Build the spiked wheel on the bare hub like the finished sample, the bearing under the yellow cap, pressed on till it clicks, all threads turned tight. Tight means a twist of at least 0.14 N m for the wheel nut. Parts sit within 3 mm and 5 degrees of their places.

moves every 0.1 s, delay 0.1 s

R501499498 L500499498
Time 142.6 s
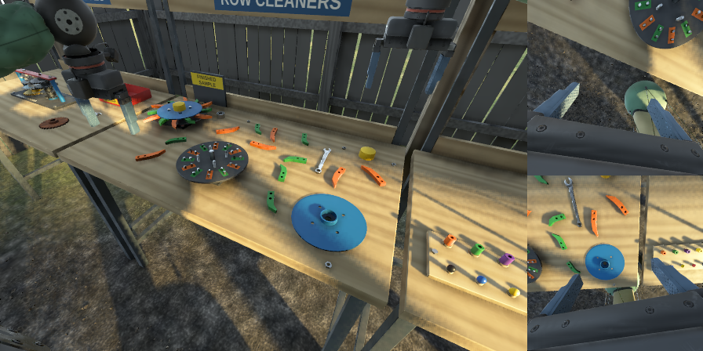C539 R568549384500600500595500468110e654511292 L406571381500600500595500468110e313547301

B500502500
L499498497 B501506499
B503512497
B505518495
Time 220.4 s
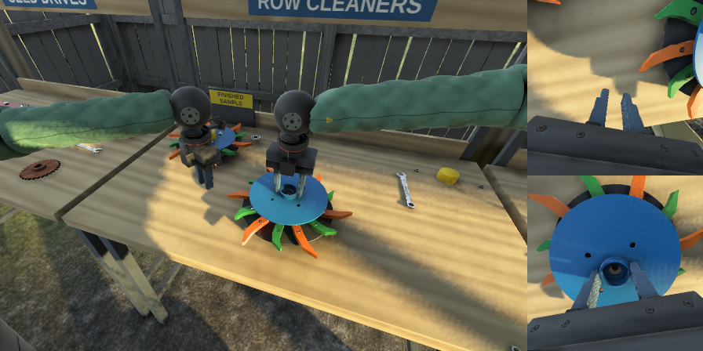C539 R511609366500600500595500468048e627531323 L456610374500600500571500430021e335562339

R501503499
R501509499
R501511499
R501509499
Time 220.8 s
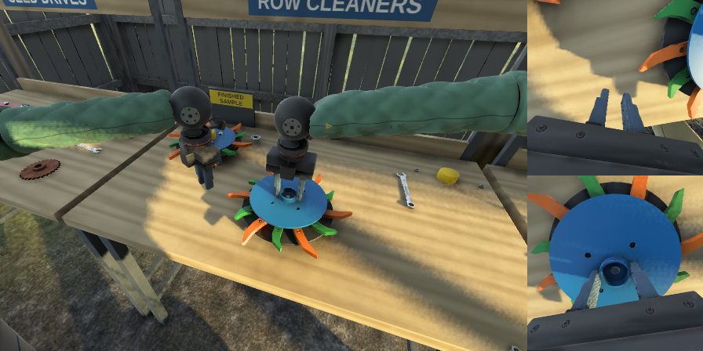C539 R511613366500600500595500468048e627533323 L456610374500600500571500430021e335562339

R500505498
R500501498
hold
R501496499
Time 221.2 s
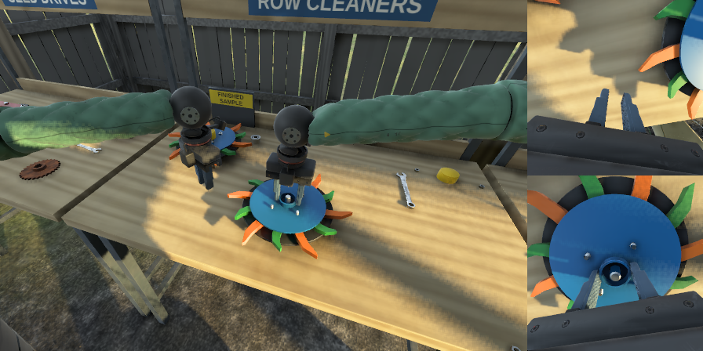C539 R511617366500600500595500468048e627536324 L456610374500600500571500430021e335562339

hold
L501498499
R501499499500500500514
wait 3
R501495499500501500500 L503497497
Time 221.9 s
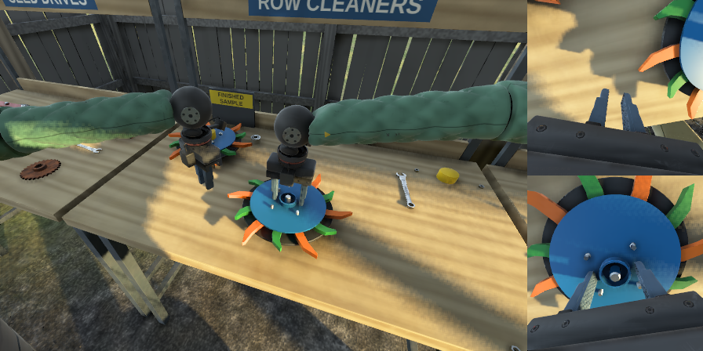C539 R511617367500600500595500468062e627536324 L456610374500600500571500430021e335562339

R501486499 L510495493
R509480500500503500460 L520494487
R527480503500509500460e516492487 L532495480
R543485506500513500463e527493479 L542497475
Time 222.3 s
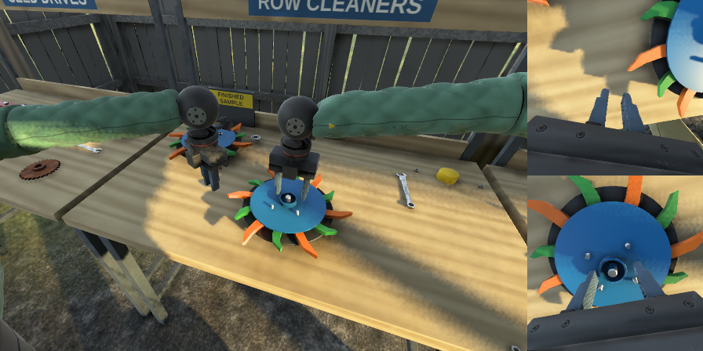C539 R514612367500600500593500464047e629534323 L462609371500600500571500430021e339562342

R552490508500515500500 L547498473
R554496508500515500500 L547499472e543503536
R553499509500515500500 L546499471e546502535
R552499509500515499500 L545498472e547503533
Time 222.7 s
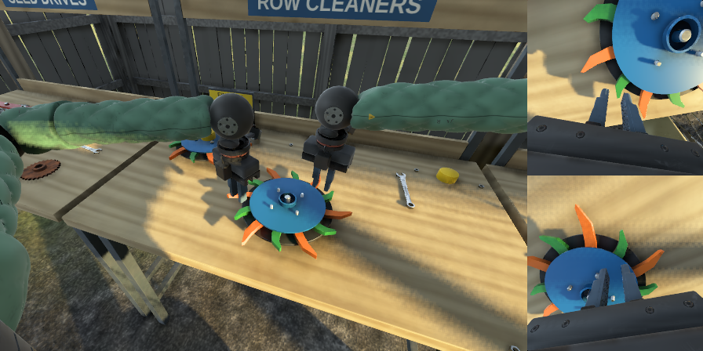C539 R535609371500600500583500445021e642532311 L481609359500600500571500429021e354563357

R553498508501515499500 L546498472e551505533
R553498508501515500500 L546499472e554506531
R553500508500515500500 L545499472e555506528
R553496509500515500500 L546497472e557502526
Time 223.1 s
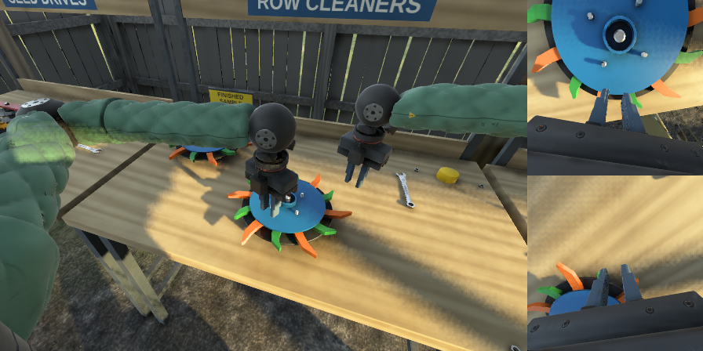C539 R558609375500600500568500427021e654533299 L500609348500600500571500430021e375564371

R552499508500515500500 L546499472
R553498508500515499500e516506480 L546499472
R552498508500515499500e514502481 L545498473
R552498508500515500500e512504483 L544499472
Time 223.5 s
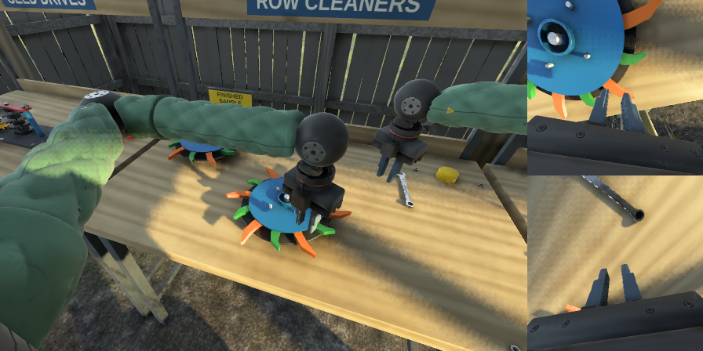C539 R578608379500600500552500415021e663534287 L517608337500600500571500430021e401563382

R552499509500515500500e512507483 L545499472
R552498510501514499500e509507487 L545498472
R551499509501515499500e508507488 L544499472
R550498509500515500500e506507491 L543499473
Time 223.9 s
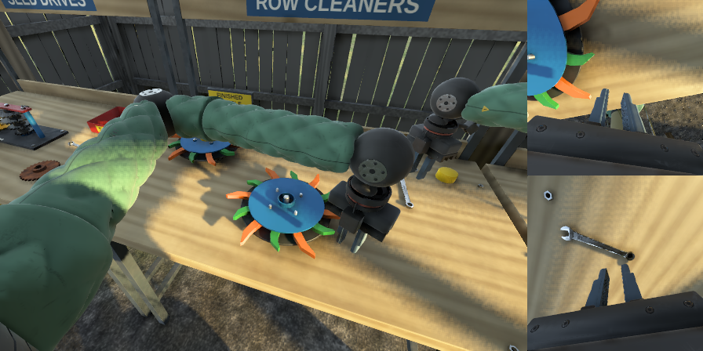C539 R604609384500600500530500404021e669535277 L540609324499600500571501430021e429564386

R550497509500515500500e505506492 L543499473
R550498509500515499500e504506494 L543499473
R550498509500514499500e503506496 L544498473
R550500508500514499500e502507498 L543499473
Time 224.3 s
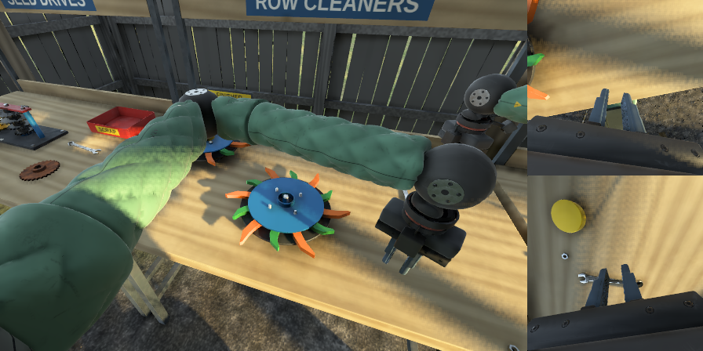C539 R624609387500600500509500400021e672537271 L557609314499600500571500430021e455563385

R552503509501515499500e501508501 L544500472
R551506509501515499500e500508503 L544500473
R550509509500515500500 L544502473
R546514508500515500500 L542507474
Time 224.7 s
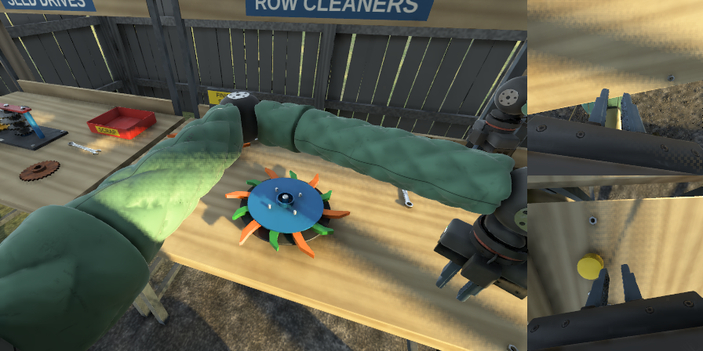C539 R649611392500600500484500401021e673538268 L579609301499600500571500430021e479563380

R542521508500515499500 L542511474
R535525506500513499500 L541516475
R521523504501509499500 L537522477
R508516501501506499500 L529524481
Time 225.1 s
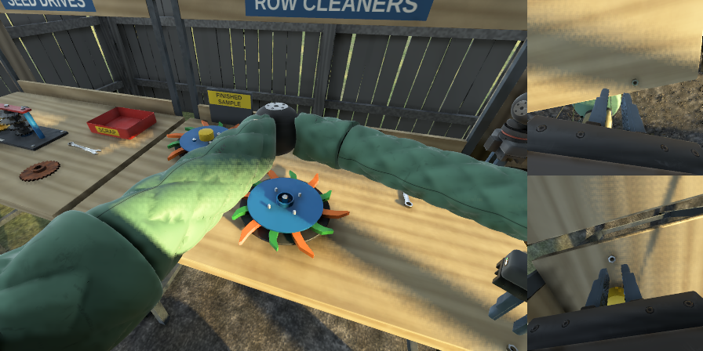C539 R666621395499600499464499407021e673544270 L597616290499600500571501430021e499566371

R501506500 L517523488
L507516495
L501508498
hold
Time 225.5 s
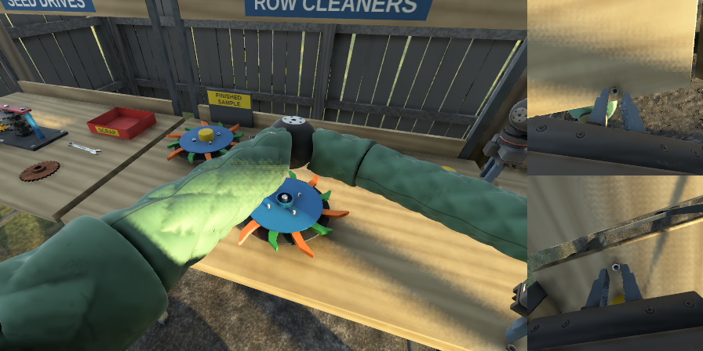C539 R667625396500600500461500408021e673546270 L604625286500600500571500430021e507571366

hold
hold
hold
R498498499 L498498500
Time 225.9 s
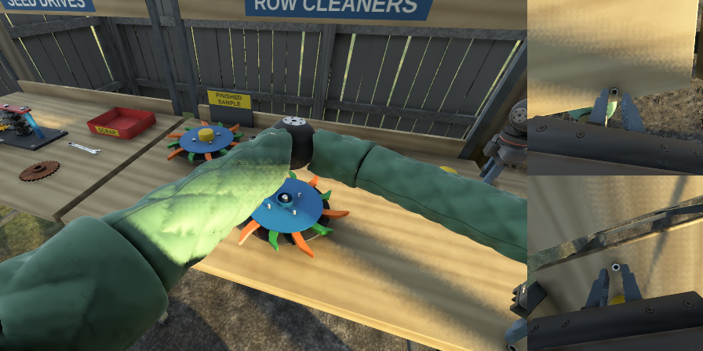C539 R667625396500600500461500408021e673546270 L604625286500600500571500430021e507572366

R496498499 L497497500
hold
R498497500
hold
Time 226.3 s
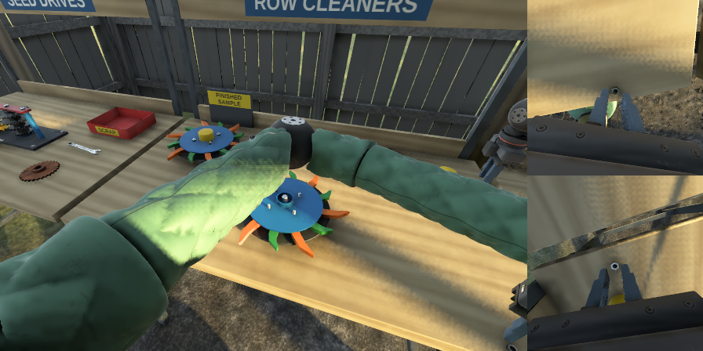C539 R667625396500600500461500408021e673546270 L604625286500600500571500430021e507572366

hold
L499503499500499500500
L499508499500498500500
L499511499
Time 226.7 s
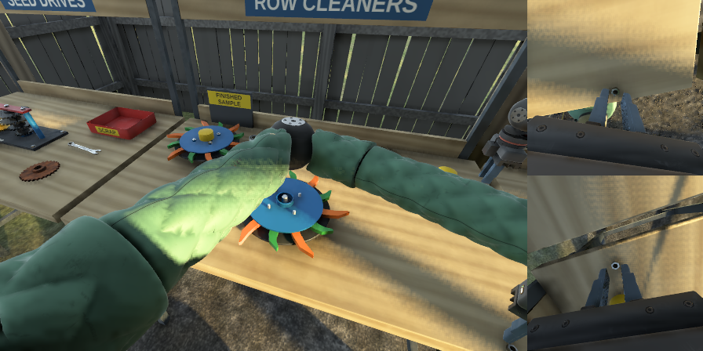C539 R667625396500600500461500408021e673546270 L604626286500600500572500430021e507572366

L499511499
L498508499
L498505500
hold
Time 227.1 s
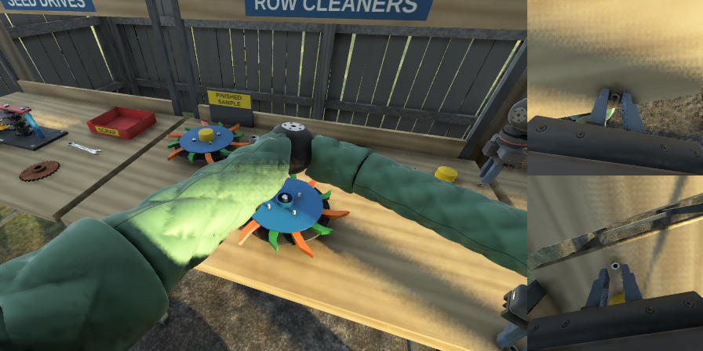C539 R667625396500600500461500408021e673546270 L604630286500600500572500431021e507575365

hold
hold
L499498498
L499498498501499500479
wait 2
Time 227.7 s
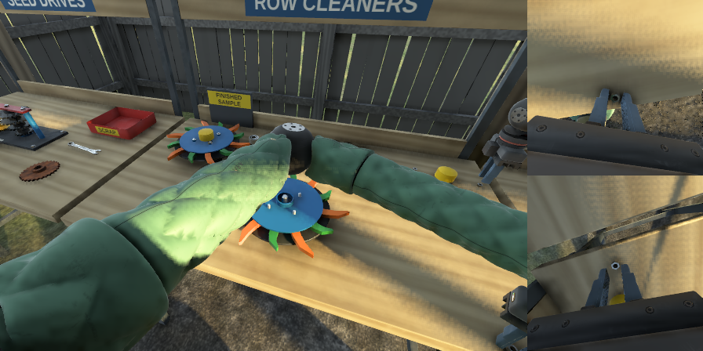C539 R667625396500600500461500408021e673546270 L604631286500600500572500431021e507575365

hold
hold
hold
L499497499
L499489499
